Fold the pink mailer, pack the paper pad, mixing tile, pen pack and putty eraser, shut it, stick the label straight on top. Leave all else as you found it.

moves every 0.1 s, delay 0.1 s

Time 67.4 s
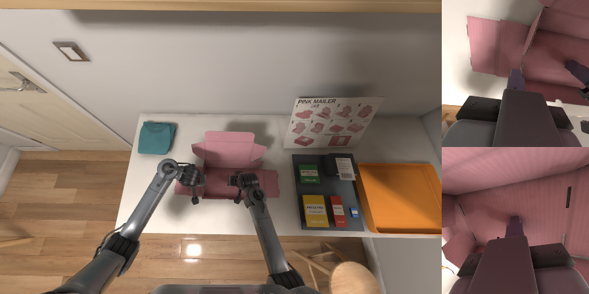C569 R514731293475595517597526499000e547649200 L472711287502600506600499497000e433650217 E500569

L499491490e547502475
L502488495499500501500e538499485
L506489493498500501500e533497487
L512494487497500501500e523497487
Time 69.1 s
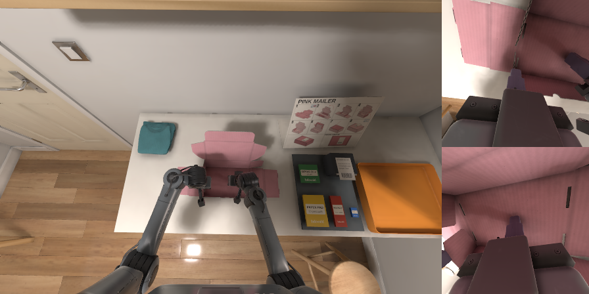C569 R514731293474595517597526499000e547649200 L477715284500600500600500497000e439651214 E500569

L501494507
L501482507
L501484519503500500500
L501493533506500500500
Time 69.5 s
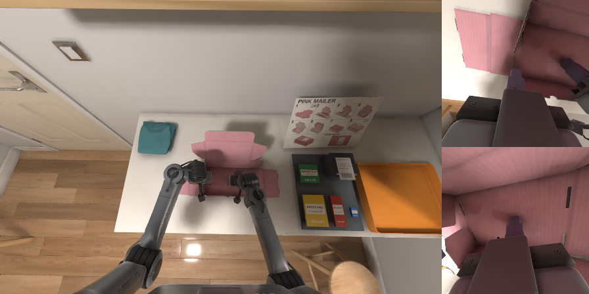C569 R514731293474595517597526499000e547649200 L478711289500600500600500497000e444650217 E500569

L500497538507500500500
L501500532506500500500
L501507516504500500500
L500513500
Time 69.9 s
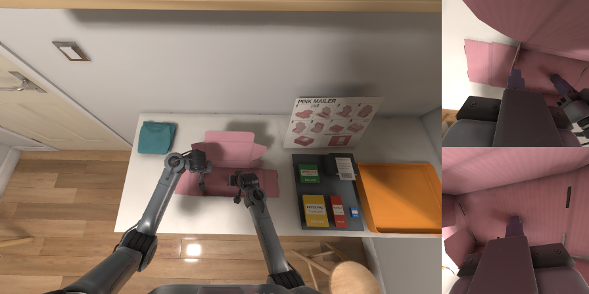C569 R514731293474595517597526500000e547649200 L478710304500600510600501497000e434648229 E500569

L500514489
L500510487
L500509485
L500507485
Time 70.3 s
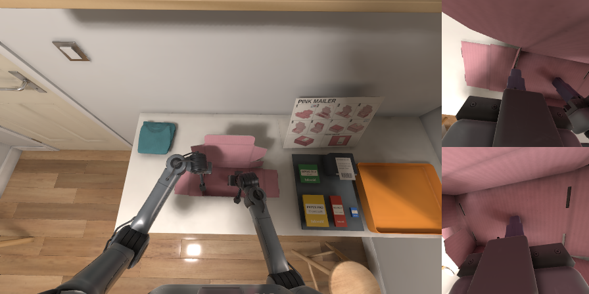C569 R514731293475595517597526500000e547649200 L478714301500599511600501497000e430648227 E500569

L500495488
L497482493
L481484495499500500500
L463493496497500501500
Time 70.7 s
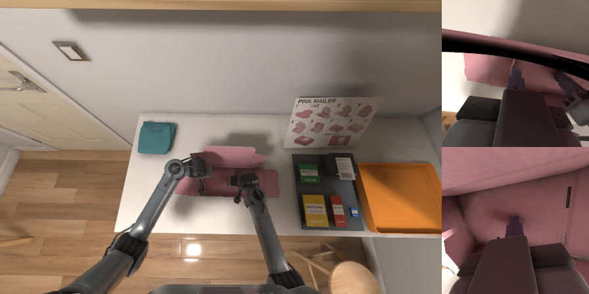C569 R514731293474595517597526500000e547649200 L477710297500599511600500497000e433650220 E500569

L453496496496500502500
L450498497497500502500e512502485
L449505496497500502500e499501490
L451514496497500502500e483499497
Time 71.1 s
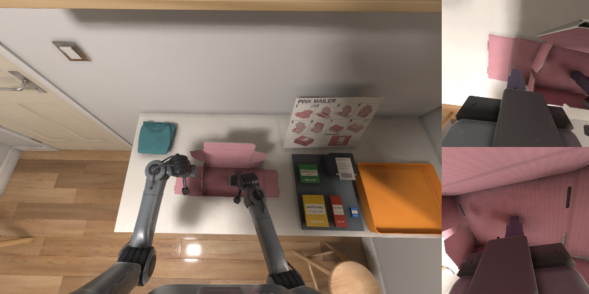C569 R514731293474595517597526499000e547649200 L455709296498600506600502497000e437651214 E500569

L460524499498500502500
L468531499
L477530499
L485525498
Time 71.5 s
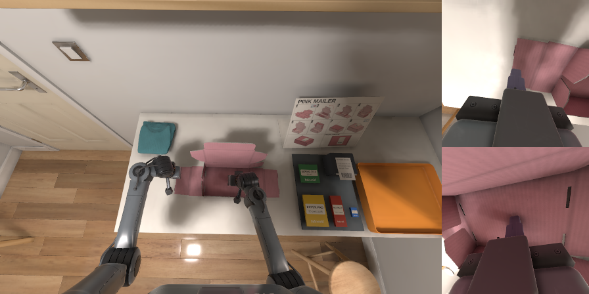C569 R514731293475595517597526500000e547649200 L439720295496600503600504497000e420648216 E500569

L493514498
L498505498
hold
hold
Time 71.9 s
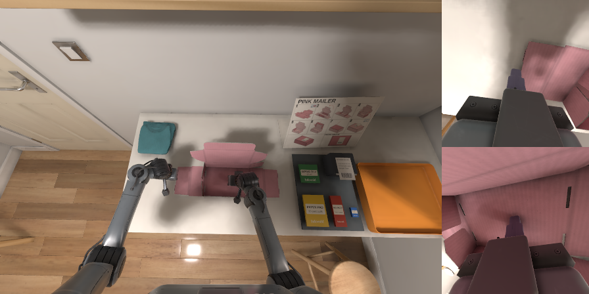C569 R514731293475595517597526500000e547649200 L436725295496600503600504497000e416647216 E500569

L501511499
L501522499
L500519499
L501510498
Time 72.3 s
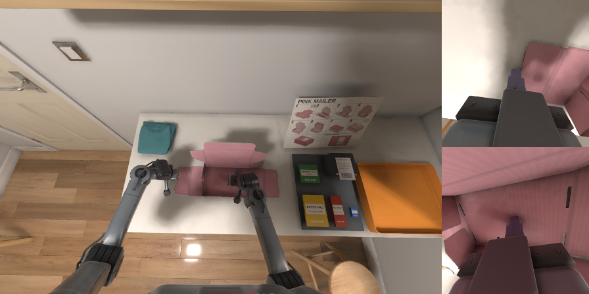C569 R514731293474595517597526500000e547649200 L436731296496600503600504497000e413646218 E500569

L503504498
L505502498
L506501498
L506501498
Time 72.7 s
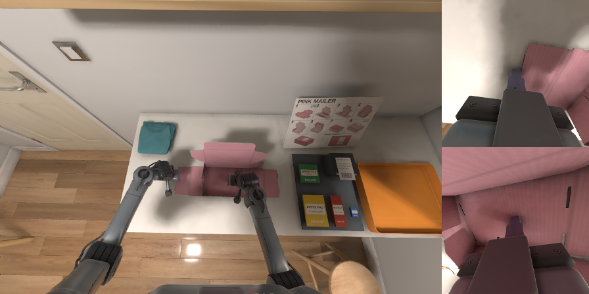C569 R514731293475595517597526499000e547649200 L437732295496600504600504497000e414647218 E500569

L506499498
L507496498
L508492498
L509489498
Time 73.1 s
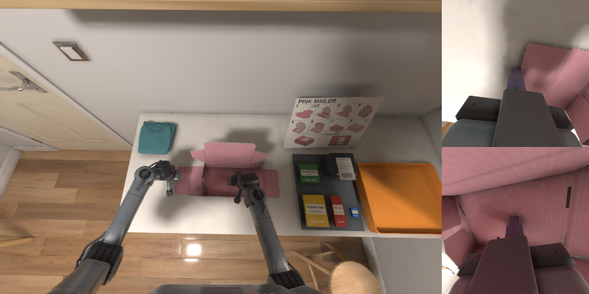C569 R514731293475595517597526499000e547649200 L438731296495600504600505498000e414647217 E500569

L510489498
L510488498500500497500
L512483498500500493500
L514479498501500489500
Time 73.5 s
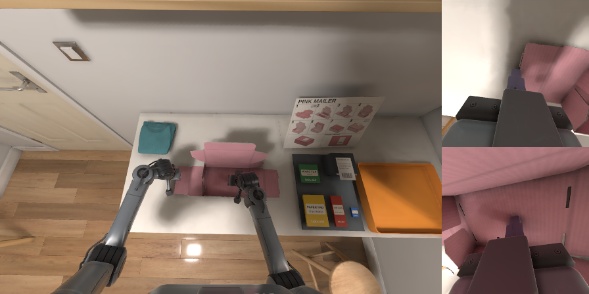C569 R514731293475595517597526499000e547649200 L439725295497600503600503497000e420648215 E500569

L517480498502500483500
L519484498502500478500e528504502
L522489498503499475500e514502505
L523493498503498474500e487499502
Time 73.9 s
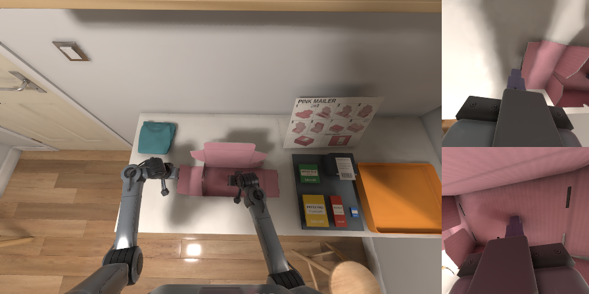C569 R514731293475595517597526499000e547650200 L446717295523597506597477497000e430650216 E500569

L518504498503498475500e472496498
L509517499503498477500e472495497
L507524498502498481500e479495502
L505525498501499484500e484495510
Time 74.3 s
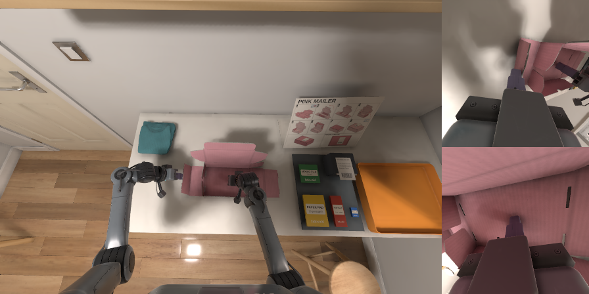C569 R514731293475595517597526499000e547649200 L451720295554583511584445498000e419648216 E500569

L506523498500500488500e491496514
L506519498500500491500
L506511498
hold
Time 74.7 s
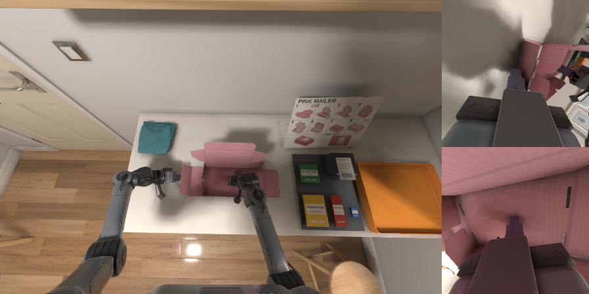C569 R514731293475595517597526499000e547649200 L453729295567573512574432498000e416647221 E500569

L503502498
hold
hold
hold
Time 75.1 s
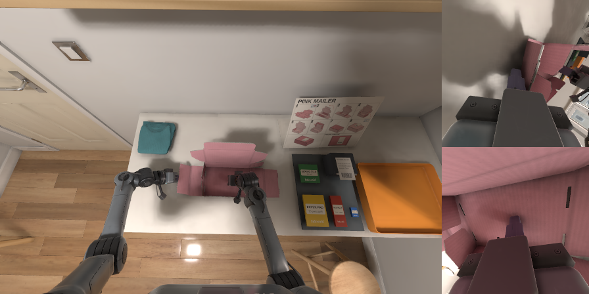C569 R514731293475595517597526499000e547649200 L454729295567573512574432498000e417647221 E500569

L503493501500500499510
L506487502500499499520
L505486502501498500500
L505488500503497500534
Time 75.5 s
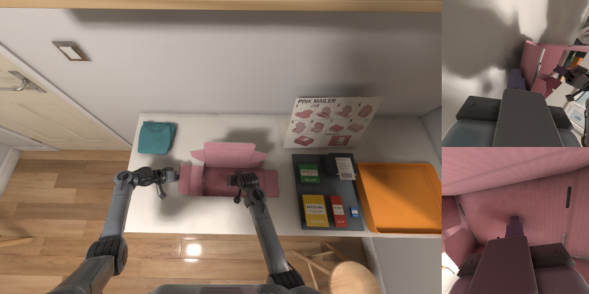C569 R514731293475595517597526499000e547649200 L455725296568573513573432498000e417647219 E500569

L508488499505496500500e503503479
L511487499506495499540
L515488498506494499540
L519490498506494499540
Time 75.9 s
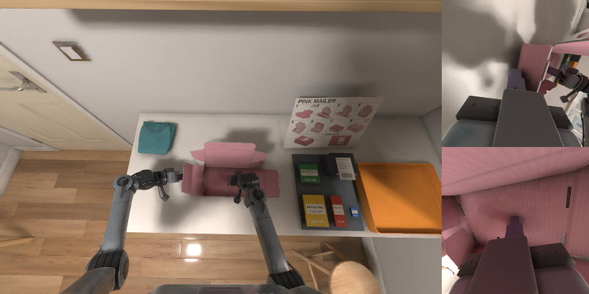C569 R514731293475595517597526499000e547649200 L459719296566571524574432498003e420649209 E500569

L523492498506494499539
R503515494 L525494498506495500500
L527497499505496501500
L528499500503497503504
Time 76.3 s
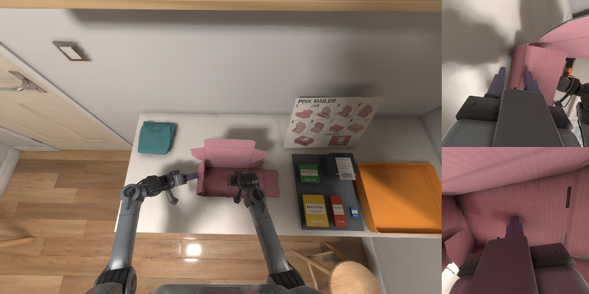C569 R514731293475595517597526499000e547649200 L469715296564568535573432498043e428650199 E500569

L525500500503497510500
L521498499504497518506
L520498498504498520500
L524499498503499519503
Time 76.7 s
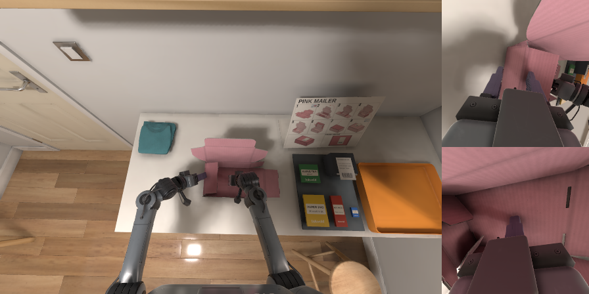C569 R514731293475595517597526499000e547649200 L477714297547578542586450497052e436650191 E500569

L518502497502499518500
L512504496501500515500
L508508496501500511500
L505511497501499509500
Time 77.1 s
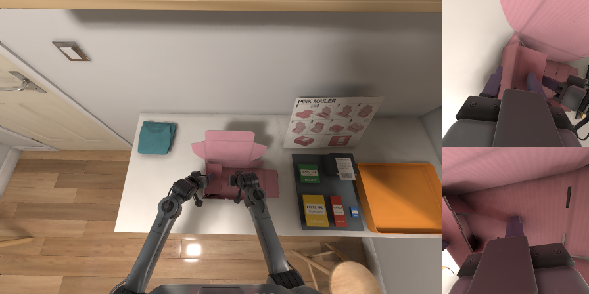C569 R514731293475595517597526499000e547649200 L482714296528585545595470497054e434649189 E500569

L505517497501499509500
L505522496502500510494
L504528496502500512500
L502534496502499514486
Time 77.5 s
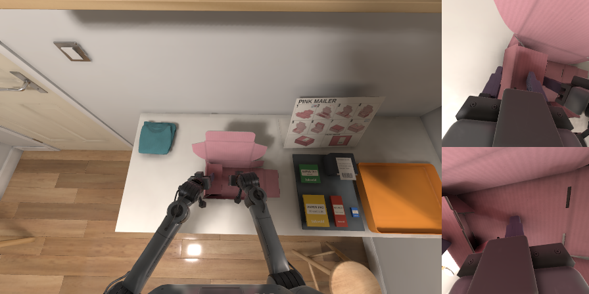C569 R514732293475595517597525499000e547650200 L482713296520585549598479497054e430649191 E500569

R503500498500500500500 L504501498500500500500
hold
L502503499500500502508
hold
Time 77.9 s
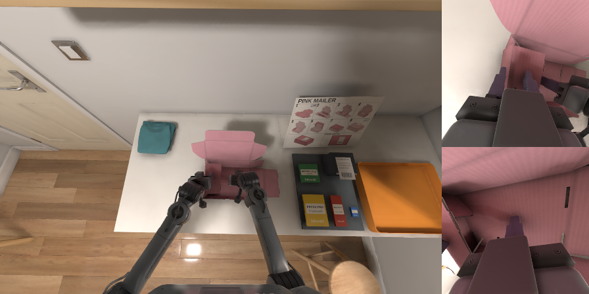C569 R515731293475595517597526499000e547649200 L483712296521585549597478496040e430649191 E500569

L499505500
L499504500
L500503499
hold
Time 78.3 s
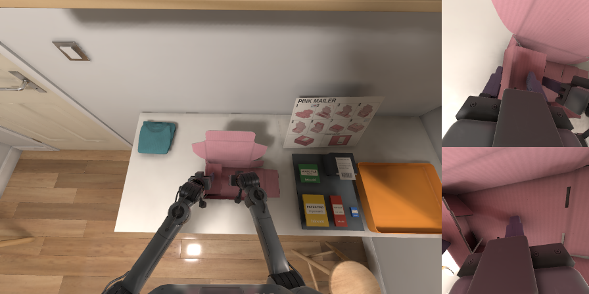C569 R515731293475595517597526499000e547649200 L483712296520585549598479496053e430649191 E500569

hold
R501501500499500499500 L500503499500500500460
R501502499 L500502499499500501475
R503509497500501499500 L498498498496500503500
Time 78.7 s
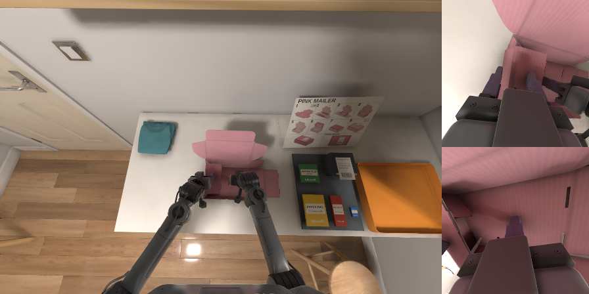C569 R515731293476596516597525499000e547649200 L483712296520585549598479497053e430649191 E500569

R504516495 L497493497494501505460
R504516494 L494489495491501508462
R504516494 L493485492488502510500
L496483490486502509500
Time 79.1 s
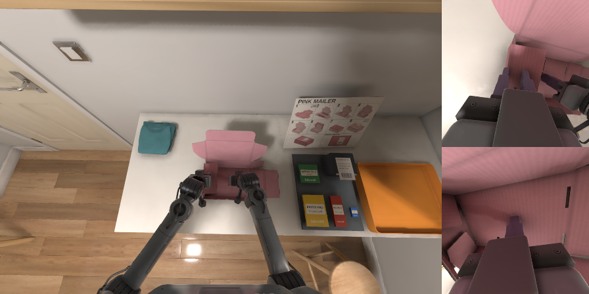C569 R515731293475595517597525499000e547649199 L481707295511592537599489497024e428650197 E500569

L498483488485501507500
L499483487485500506500
L499484487486501506500
L500487489489501505500
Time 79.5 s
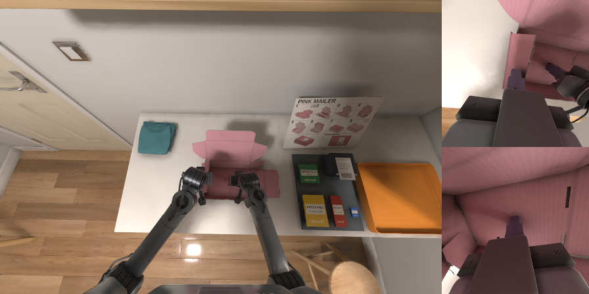C569 R515731293475595517597526499000e547649199 L480699290503599517600498497000e430651205 E500569

L500490491491500503500
L500494495495500502500
L500498498
hold
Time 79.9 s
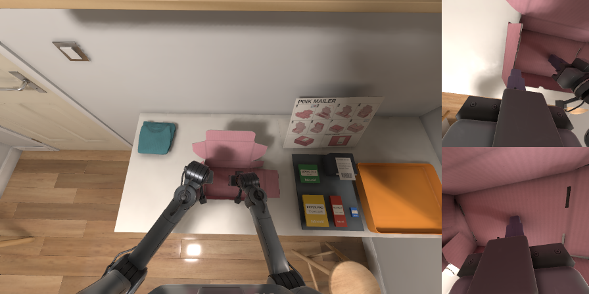C569 R515731293475595517597526499000e547649199 L480696288499600509600501497000e431651208 E500569

hold
hold
L500505496503500500500
L499509494508500499500
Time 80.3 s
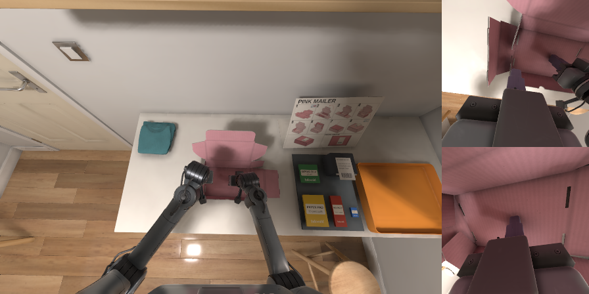C569 R515731293475595517597526499000e547649199 L480697288499599511600501497000e429651207 E500569

L497513491512500499500
L497515490515500499500
L497516489516501499500
L497515489515501499500
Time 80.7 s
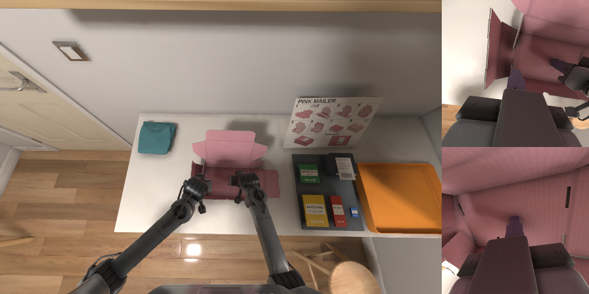C569 R515731293475595517597526499000e547649199 L479703284500595532600501497000e411647207 E500569

L497514490513500499500
L497513492511500499500
L498515496506500499500
L500516500
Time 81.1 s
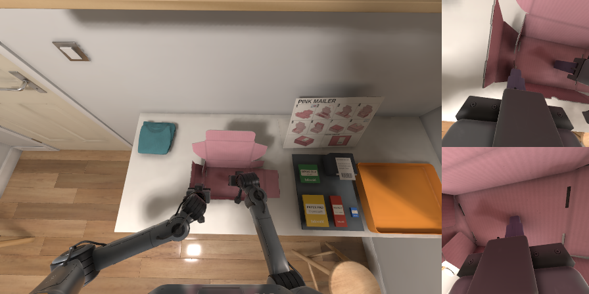C569 R515731293475595517597526499000e547649199 L477709282501588547600500497000e400641216 E500569

L503513504
L504509509
L505509510
L506509508
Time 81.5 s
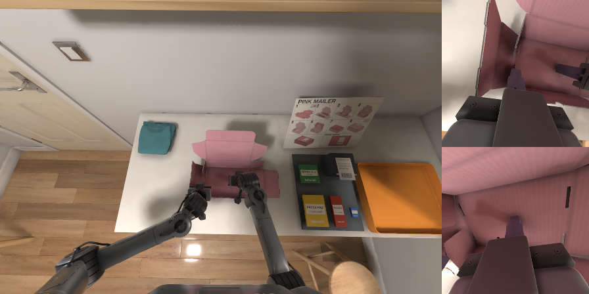C569 R515731293475595517597526499000e547649199 L478713286501588547600500497000e404643215 E500569

L504507504
L501502500
L501492499
L501482502
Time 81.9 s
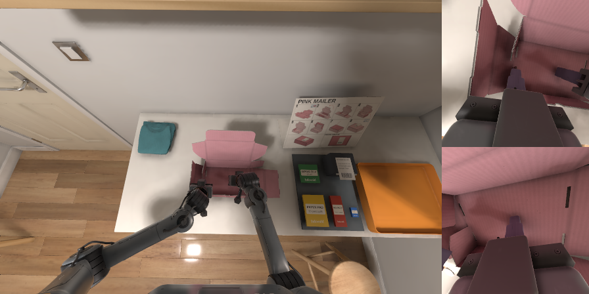C569 R515731293475595517597526499000e547649199 L479713288501589546600500497000e405644215 E500569

L500484514
L499493527
L499499533
L499499534
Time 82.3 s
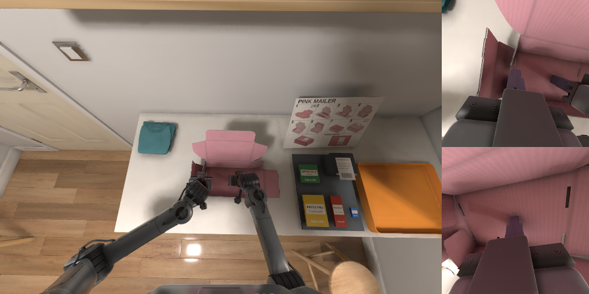C569 R515731293475595517597526499000e547649199 L479708298501589546600500497000e410645216 E500569

L499499532
L499500526
L499507512
L500513499
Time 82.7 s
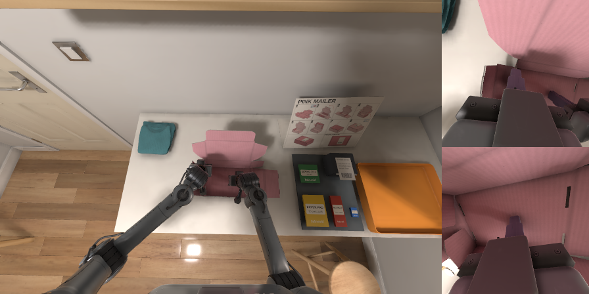C569 R515731293475595517597526499000e547649199 L478709310501589546600500497000e416647218 E500569

L502513491
L503509487
L503510485
L504511486
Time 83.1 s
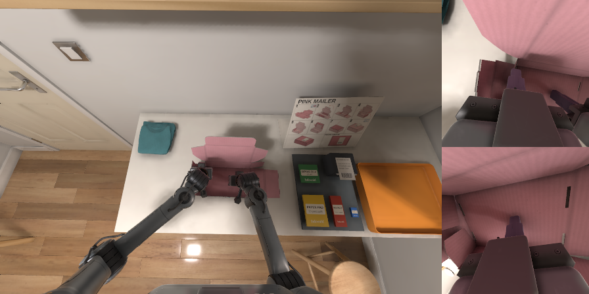C569 R515731293475595517597526499000e547649199 L479713305501589546600500497000e415647217 E500569

L503508491
L501503496
L500491498
L500478496501500499500
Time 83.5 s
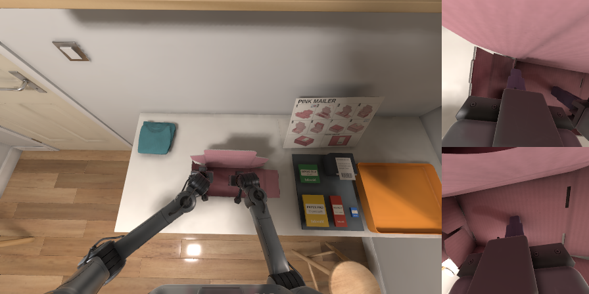C569 R515731293475595517597526499000e547649199 L480713303501589546600500497000e414647217 E500569

L498467490503500497500
L495462484505500494540e472490487
L486464484504500489540e476491464
L478471488503500485540e490495441
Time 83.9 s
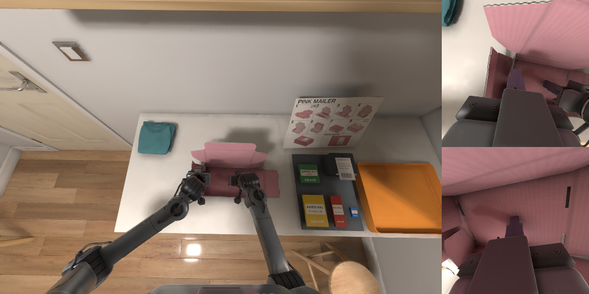C569 R515732293475595517597526499000e547649199 L477697298510585551599490497000e405644208 E500569

L474483492501500485540e506499442
L472493496498500486540e508499461
L472498498497500486540e494495485
L472502499496501483531e484492498
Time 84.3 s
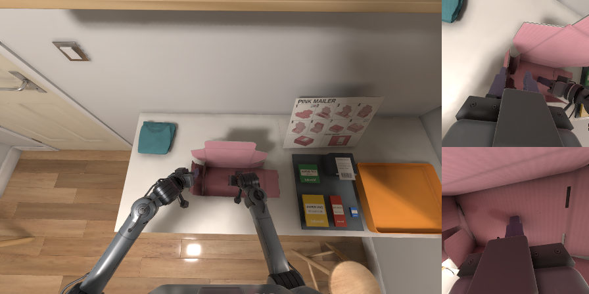C569 R515732293475595517597526499000e547649199 L465692296529581551595468497054e405643191 E500569

L473507499495503481500e482492504
L479511499494504480500
L485514500493504480500
L490516500493504481500
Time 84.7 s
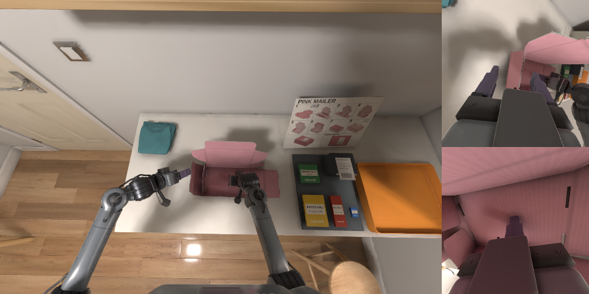C569 R515732293475595517597526499000e547649199 L455696296554573542581442497071e399640195 E500569

L494519500494503484500
L500523499497502490500
L504525499
L503518498
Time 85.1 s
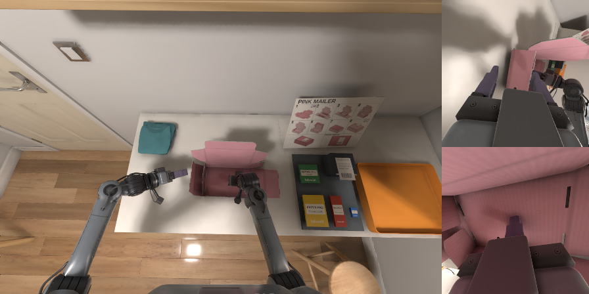C569 R515732293475595517597526499000e547649200 L454706297567565537570429497071e400641200 E500569

hold
hold
hold
L507506498
L513512498
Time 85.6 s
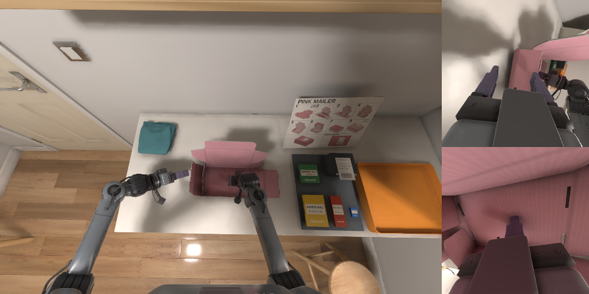C569 R515732293475595517597526499000e547649199 L454707297566565537571429497071e401642200 E500569

L519511498
L522507498
L524506498
L525505497
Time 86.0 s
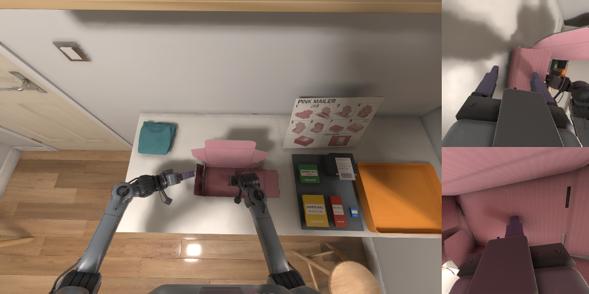C569 R515732293475595517597526499000e547649199 L463711297566565537571429497071e406644201 E500569

L525503497
L525501497499500500500
L523499498
L521496498
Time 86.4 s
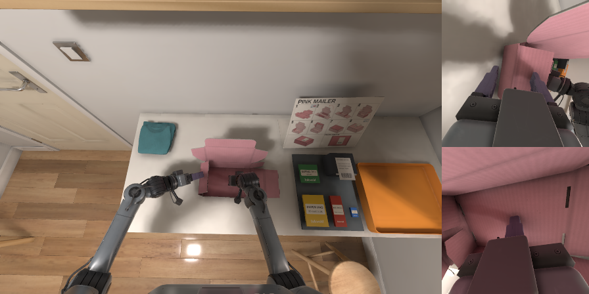C569 R515732293475595517597526499000e547649200 L474712296566565536571429498070e411646201 E500569

L517495498
L515496498
L512497498
L509498498
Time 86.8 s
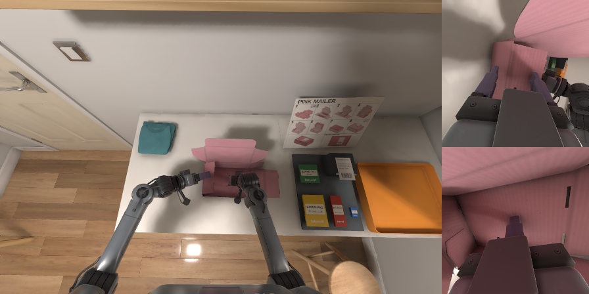C569 R515732293475595517597526499000e547649199 L481710296566565536571429498070e414647200 E500569

L505499498
hold
hold
L502506499501499510500
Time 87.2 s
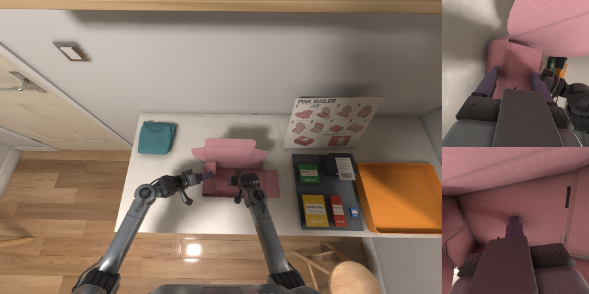C569 R515732293475595517597526499000e547649199 L483709296566565536571429498071e415647200 E500569

L503511499503499520497
L504512498504498523500
L503512498504498524492
L503513497503498523500
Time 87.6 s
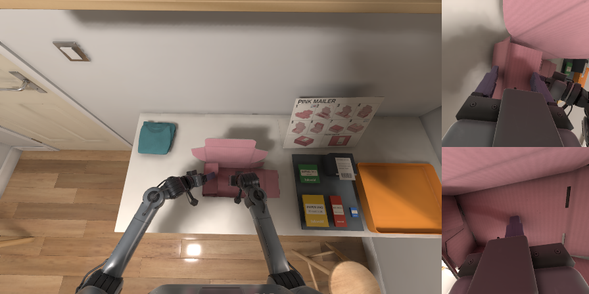C569 R515732293475595517597526499000e547649200 L484713296545579541587452497071e418648198 E500569

L502514497503499521486
L500515497503499517500
L500515497502500511500
L499510497501500506500
